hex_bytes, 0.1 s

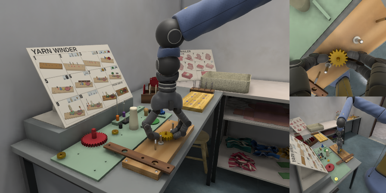R 77 346 628, 1 100 0, 98 -1 22, 47, tips 0 -36 159, 15 34 160, -15 34 160. Base. Camera 373, 0 29 96, 100 0 0

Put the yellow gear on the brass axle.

800800800800800800A63800800800800800800800800800800800800
